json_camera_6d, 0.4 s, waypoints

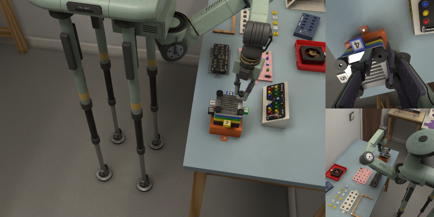R 271 -58 1199, 1 64 77, 88 36 -31, 22. Base. Camera 1025, 0 -64 -77
{"arm": {"position": [0.271, -0.058, 1.199], "rotation": [0.472, -0.679, 0.563, 0.882, 0.358, -0.307], "gripper": 0.022}, "base": [0.000, 0.000, 0.000]}

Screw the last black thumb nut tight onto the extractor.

{"arm": {"position": [0.271, -0.056, 1.202], "rotation": [0.474, -0.678, 0.562, 0.880, 0.360, -0.309], "gripper": 0.016}, "base": [0.000, 0.000, 0.000]}
